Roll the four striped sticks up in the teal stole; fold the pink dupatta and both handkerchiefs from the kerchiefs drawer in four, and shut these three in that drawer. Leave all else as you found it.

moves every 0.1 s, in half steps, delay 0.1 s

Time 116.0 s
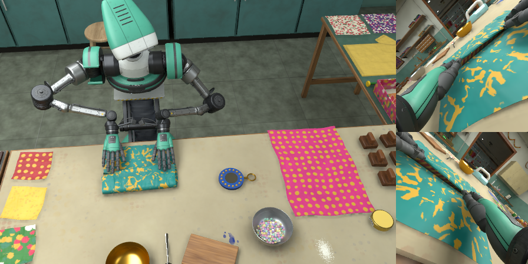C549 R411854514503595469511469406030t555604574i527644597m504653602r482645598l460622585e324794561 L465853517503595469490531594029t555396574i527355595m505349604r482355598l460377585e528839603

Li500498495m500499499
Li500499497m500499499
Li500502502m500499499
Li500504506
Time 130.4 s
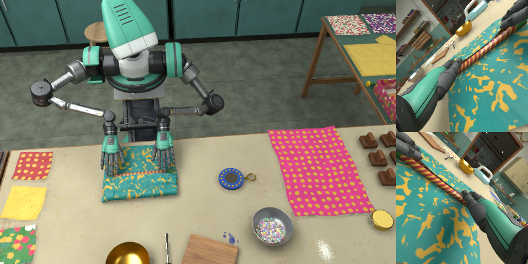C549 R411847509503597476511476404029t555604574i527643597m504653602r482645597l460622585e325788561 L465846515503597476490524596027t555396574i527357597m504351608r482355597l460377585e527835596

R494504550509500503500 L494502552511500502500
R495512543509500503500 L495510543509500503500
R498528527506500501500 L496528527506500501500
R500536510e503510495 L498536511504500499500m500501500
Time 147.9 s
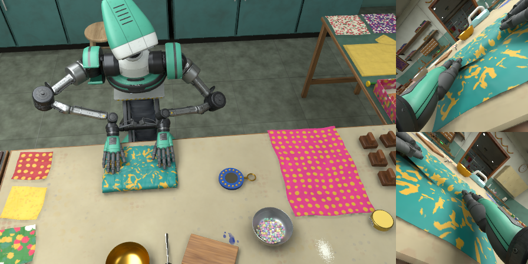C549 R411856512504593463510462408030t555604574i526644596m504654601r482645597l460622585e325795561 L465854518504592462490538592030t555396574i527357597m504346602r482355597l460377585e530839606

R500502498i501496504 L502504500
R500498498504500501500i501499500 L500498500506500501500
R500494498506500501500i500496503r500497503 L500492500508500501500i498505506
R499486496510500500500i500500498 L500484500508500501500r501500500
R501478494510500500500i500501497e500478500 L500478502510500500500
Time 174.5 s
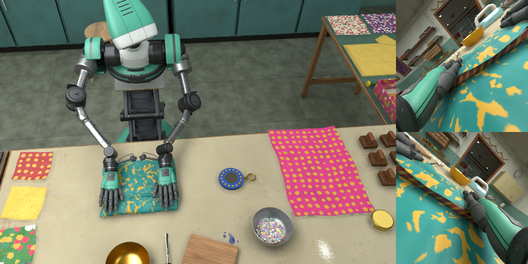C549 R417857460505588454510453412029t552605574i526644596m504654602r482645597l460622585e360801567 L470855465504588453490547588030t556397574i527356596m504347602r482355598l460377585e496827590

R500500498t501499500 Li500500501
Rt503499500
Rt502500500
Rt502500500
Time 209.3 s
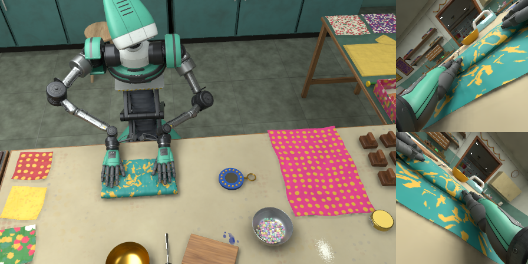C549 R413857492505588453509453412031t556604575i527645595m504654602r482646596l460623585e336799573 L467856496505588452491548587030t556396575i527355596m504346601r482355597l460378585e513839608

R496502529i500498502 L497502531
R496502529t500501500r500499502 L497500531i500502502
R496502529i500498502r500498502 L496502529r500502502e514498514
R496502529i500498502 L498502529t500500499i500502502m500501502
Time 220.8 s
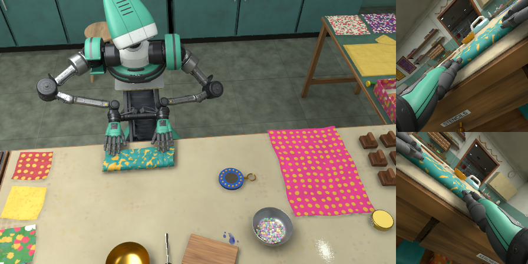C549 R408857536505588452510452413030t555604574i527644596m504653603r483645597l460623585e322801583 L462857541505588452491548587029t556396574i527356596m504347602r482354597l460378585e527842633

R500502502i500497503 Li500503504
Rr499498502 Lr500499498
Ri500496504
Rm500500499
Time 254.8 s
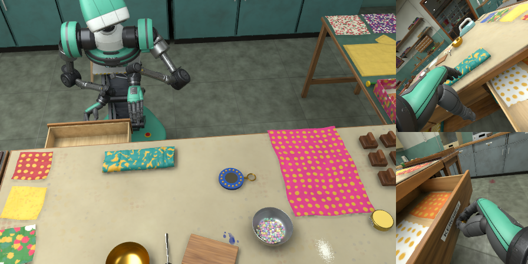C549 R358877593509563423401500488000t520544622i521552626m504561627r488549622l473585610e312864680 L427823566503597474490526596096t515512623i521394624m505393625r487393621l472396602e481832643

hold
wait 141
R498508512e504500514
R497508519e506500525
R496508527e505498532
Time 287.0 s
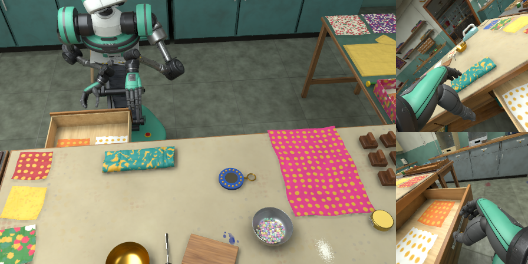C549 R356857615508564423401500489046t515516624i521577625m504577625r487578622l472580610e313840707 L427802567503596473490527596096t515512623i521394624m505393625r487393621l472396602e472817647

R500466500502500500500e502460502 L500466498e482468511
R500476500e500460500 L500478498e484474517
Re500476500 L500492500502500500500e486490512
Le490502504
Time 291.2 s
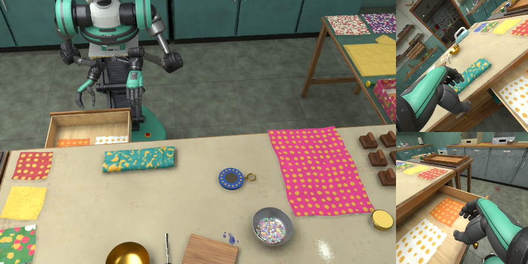C549 R358844600522579443407500464041t515519624i521575625m504575625r487576622l472578610e315834696 L429800567500598479504521598053t515485624i521420626m504415625r487417621l472410609e471811654

R504488459516468510500 L505518505506518499500t500497500i500503500m500505500r500505500l500510500
R504490461514468512500 L507518505506516501500t500501500m500499500l500504500
R502492463514468514500 L507516503506516499500t500494500i500505500m500501500l500502500
R503492465514468514500 L505516503504516499500t500499500i500501500m500503500
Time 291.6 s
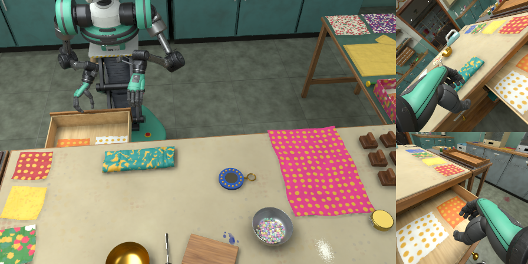C549 R359842591528587459418499442042t515519624i521575625m504575625r487576622l472578610e314834685 L430804568498599484517516597045t515483624i521424626m504421625r487424621l472421609e473811656

R503494467514468514500e486494450 L503516506504518499500t500495500i500502500m500502500
R503494469512466512500e484492450 L503516506504518499500t500501500i500498500m500501500
R504494471512466512500e485490454 L505514505504516499500
R504496473510468513500 L503514506504516499500
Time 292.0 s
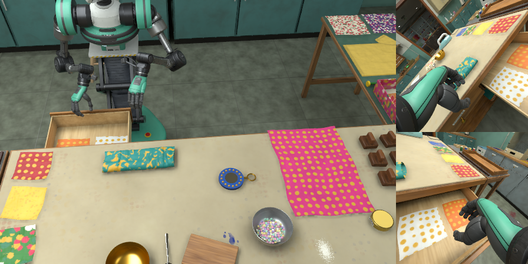C549 R359841585527593475435498424042t515519624i521575625m504575625r487576622l472578610e311833674 L431808569497599487530513595040t515480624i521426626m504424625r487424621l472422609e475811658

R502496475508468513500 L503514506504518499500
R503496479508466513500 L501514506504518499500
R503496483508464513500 L501512506504518499500
R502496488506464511500 L501512506502518500500
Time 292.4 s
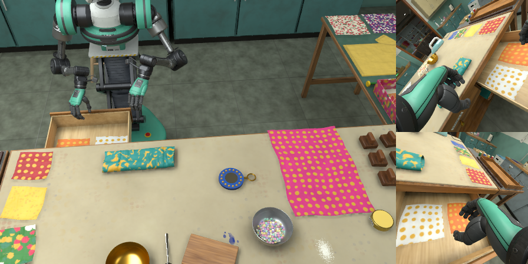C549 R360840580522597488456499410042t515519624i521575625m504575625r487576622l472578610e308831666 L431811571496599491542510590042t515481624i521425626m504424625r487424621l472422609e477811659

R501496492504466510500 L501512506502518500500
R501496496504464510500 L499512506502518500500
R504496499502464510500 L497512507502518500500
R504496501502464510500 L499512506502516500500
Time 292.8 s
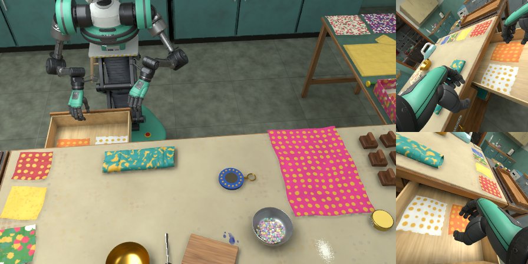C549 R360840579515599497482500402042t515519624i521575625m504575625r487576622l472578610e304828661 L431814572495600493554509584042t515481624i521425626m504424625r487424621l472422609e478811660

R505496503499464508500 L499512506502516500500
R505498505499464508500 L497512507502518500500
R507498507499464506500 L497512509502518500500
R507496507499464506500 L497510509500518500500
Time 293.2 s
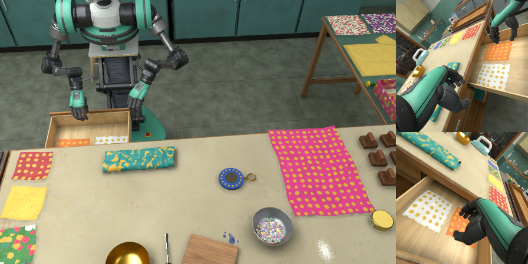C549 R361839580509600500510500400042t515519624i521575625m504575625r487576622l472578610e299825659 L431816574495600495564507576042t515481624i521425626m504424625r487424621l472422609e478811661

R507496507499464506500 L495510509500518500500
R509498509497462507500 L495510509502518500500
R508498511497462507500 L497510509502518500500
R508498511499464504500 L497510507500518500500
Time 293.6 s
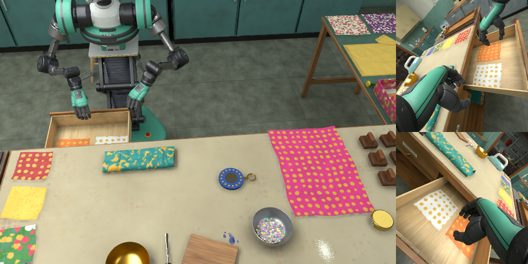C549 R363839581503600501537499407042t515519624i521575625m504575625r487576622l472578610e295822658 L430819575495600496574506567042t515481624i521425626m504424625r487424621l472422609e478811661

R508498511498464502500 L495510509500518500500
R506498511498462502500 L493510509502518500500
R506498511498462502500 L493510509502518498500
R506500511500464502500 L493508509500518498500
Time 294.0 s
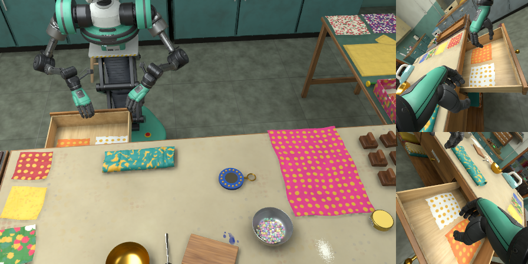C549 R364839584500600500561500421042t515519624i521575625m504575625r487576622l472578610e291819656 L429821577495600497583506556042t515481624i521425626m504424625r487424621l472422609e478811661

R504500512500464500500 L493508509500516500500
R504498512500462500500 L493510509502516500500
R502500514500462500500 L494510511502518500500
R503500516500462500500 L491506509500518500500
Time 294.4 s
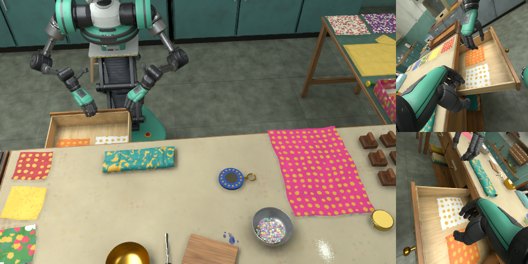C549 R365839586499600500581500441042t515519624i521575625m504575625r487576622l472578610e288816654 L428823579496600498589505545042t515481624i521425626m504424625r487424621l472422609e478811660

R503498516500464498500 L491506509500518500500
R503498518500464498500 L491508509500518498500
R503500518500462498500 L492508511500518498500
R503500518500462500500 L492506511500518500500
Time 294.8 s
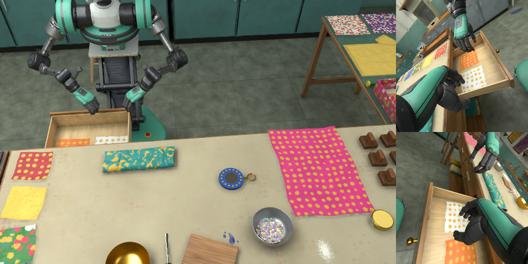C549 R366839590500600499594499466042t515519624i521575625m504575625r487576622l472578610e287814653 L426825581496600499595504532042t515481624i521425626m504424625r487424621l472422609e477811659

R503500520500464500500 L492506511500518500500
R501500522502464498500 L489506510500518498500
R501498520502464498500 L489506510500516498500
R501498518502466498500 L489504510500516500500
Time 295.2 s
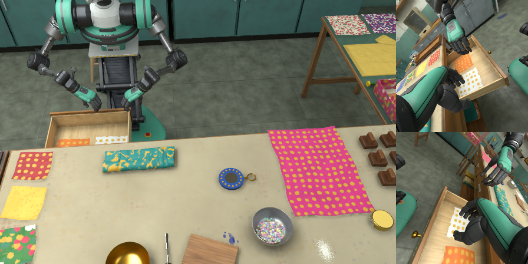C549 R367839594501600499600499493042t515519624i521575625m504575625r487576622l472578610e286813651 L424827584497600499598503519042t515481624i521425626m504424625r487424621l472422609e477810658

R500500514502474498500 L491502507500512500500
R500500510502484498500 L495502505500508500500
R501498506500492498500
hold
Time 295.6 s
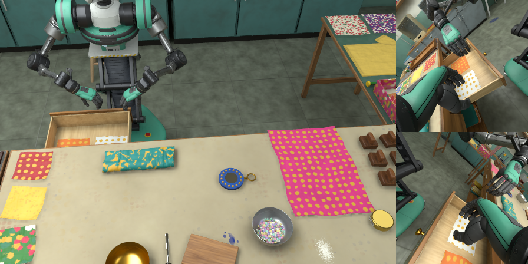C549 R367839597503600500599497510042t515519624i521575625m504575625r487576622l472578610e287813649 L422828585497600499599503511042t515481624i521425626m504424625r487424621l472422609e476810657

hold
R500500500
B501499500
B505493500
B512482500
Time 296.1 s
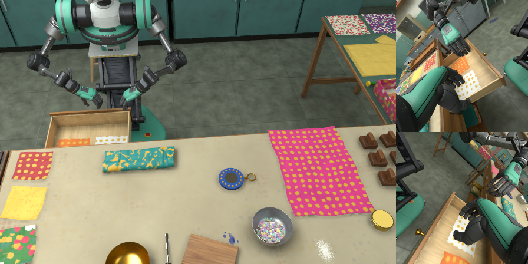C549 R367839597503600500599497511042t515519624i521575625m504575625r487576622l472578610e287813649 L422827585497600499599503511042t515481624i521425626m504424625r487424621l472422609e476810657

B521470501
R491504493502500500500 B528460501
L491502493 B532455501
B533454501
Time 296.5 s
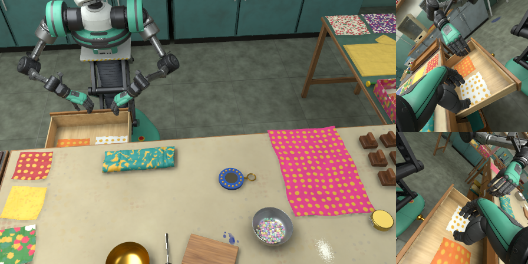C549 R354839586503600500599497511042t515519624i521575625m504575625r487576622l472578610e277813640 L410827574497600499599504511042t515481624i521425626m504424625r487424621l472422609e465810648

B530458501
B524465501
B517476501
B509488501
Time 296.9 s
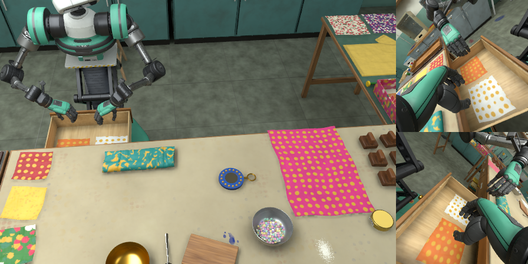C549 R338839571503600501599497511042t515519624i521575625m504575625r487576622l472578610e260813624 L394828560497600500599503512042t515481624i521425626m504424625r487424621l472422609e448810633

hold
hold
hold
hold
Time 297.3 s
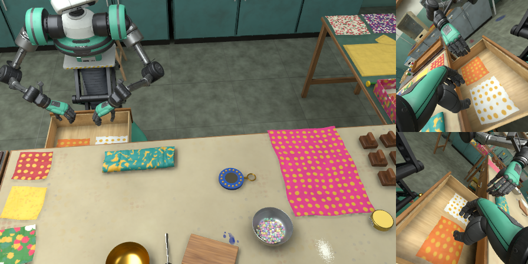C549 R338839571503600500599497511042t515519624i521575625m504575625r487576622l472578610e257813622 L393827559497600499599503512042t515481624i521425626m504424625r487424621l472422609e446810631

hold
R498504498 L498502498
R500514502e495510497 L502514500e504512499
R502532502e493526493 L502534502e508530497
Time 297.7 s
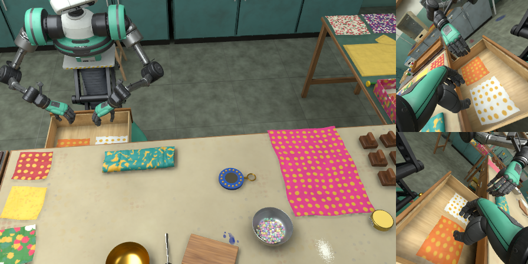C549 R337839570503600501599497511042t515519624i521575625m504575625r487576622l472578610e257813622 L393828559497600499599503512042t515481624i521425626m504424625r487424621l472422609e446810631

R502546500502500500500e493540493 L500548502502500500500e510546496
R500550498e493542493 L500550498e510548496
R498548498e491540493 L500548498e510546496
R498538500e491538491 L500538500e512544496
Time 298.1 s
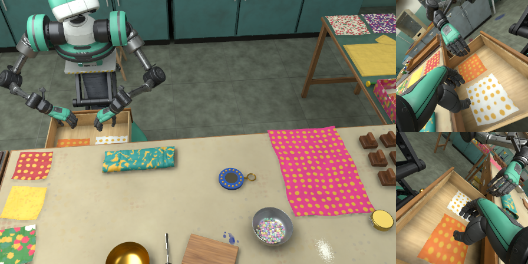C549 R337850570503600502599497511042t515519624i521575625m504575625r487576622l472578610e256820621 L393839559497600500599503512042t515481624i521425626m504424625r487424621l472422609e447819631

R500522502498500500500e490536487 L500520502498500500500e513538492
R500504502e493516491 Le509518494
L500496500
hold
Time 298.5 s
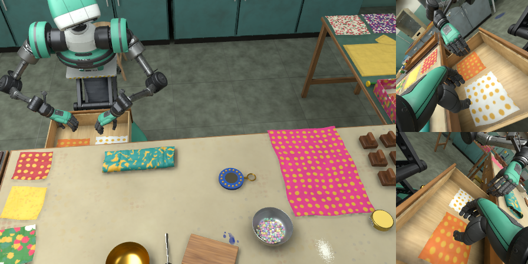C549 R337854570503600501599497511042t515519624i521575625m504575625r487576622l472578610e254827619 L393843559497600499599503512042t515481624i521425626m504424625r487424621l472422609e450826629

hold
hold
R500510498 L497508496
R498518498 L493514495
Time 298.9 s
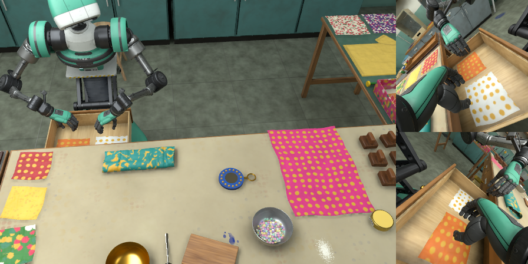C549 R337854570503600501599497511042t515519624i521575625m504575625r487576622l472578610e254826619 L393843559497600499599503512042t515481624i521425626m504424625r487424621l472422609e450826629

R494528501 L485522492
R492538501 L480528491
R494544501 L476534490500502498500
R496546501 L474536490
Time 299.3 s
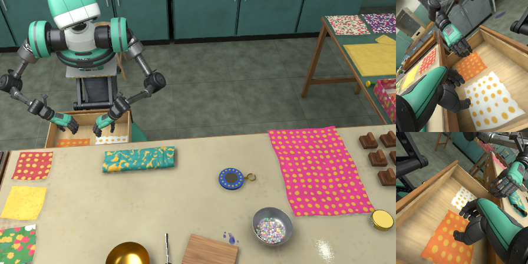C549 R336861570503600501599497511042t515519624i521575625m504575625r487576622l472578610e253827621 L389848557497600500599503512042t515481624i521425626m504424625r487424621l472422609e448827629

R498546500 L474534490
R498546500 L472532492
R500546500 L471532495500500500500
R500546500 L469532495
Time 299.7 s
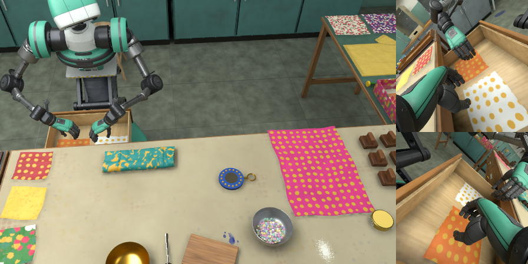C549 R336871570503600501599497512042t515519624i521575625m504575625r487576622l472578610e254829623 L384855555498600500599502511042t515481624i521425626m504424625r487424621l472422609e444829627

R500546500498502500500 L469530497
R500542502 L471528496
R500532500 L477520498
R500522500 L484514499
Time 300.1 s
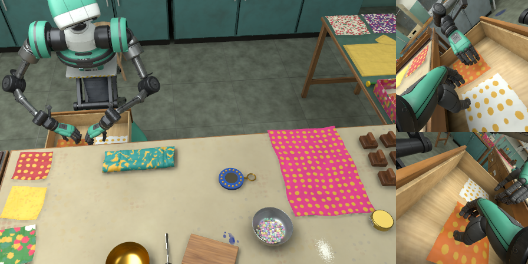C549 R336880570502600500599498511042t515519624i521575625m504575625r487576622l472578610e255831625 L377862554498600500599502511042t515481624i521425626m504424625r487424621l472422609e439831626

L492506499
hold
R500500500
hold
hold
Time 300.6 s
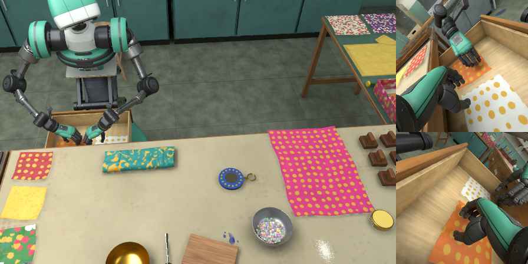C549 R336882570502600500599498511042t515519624i521575625m504575625r487576622l472578610e256832626 L376863554498600500599502511042t515481624i521425626m504424625r487424621l472422609e438832626

hold
R502498502
R502496502 L502498502
hold
hold
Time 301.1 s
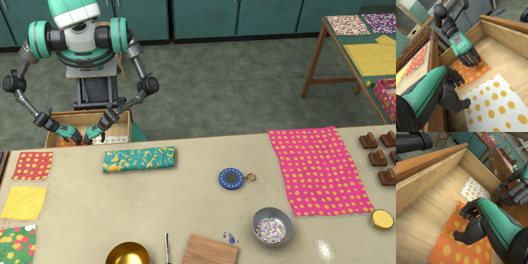C549 R336882570502600500599498511042t515519624i521575625m504575625r487576622l472578610e256832626 L376863554498600500599502511042t515481624i521425626m504424625r487424621l472422609e438832626

hold
R500504500
R500508502
R500508502
R500508500
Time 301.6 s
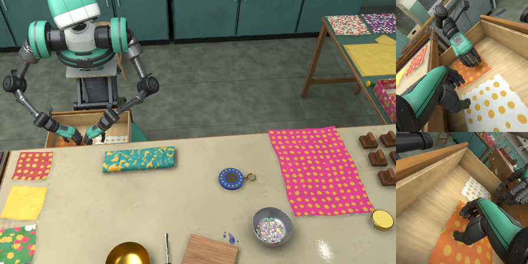C549 R336883571502600500599498511042t515519624i521575625m504575625r487576622l472578610e256832626 L376863554498600500599502511042t515481624i521425626m504424625r487424621l472422609e438832626

R500508500
R500508500
hold
R500502500
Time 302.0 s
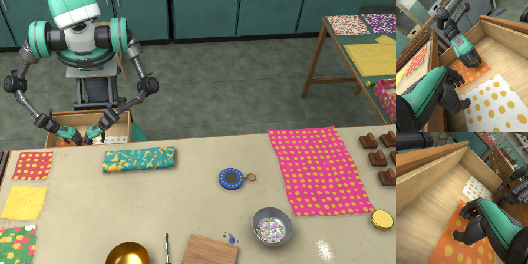C549 R336885570502600500599498511042t515518624i521575625m504575625r487576622l472578610e256832626 L376863554498600500599502511042t515481624i521425626m504424625r487424621l472422609e438832626

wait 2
R498504502
R497506505
R498506511
R496506515
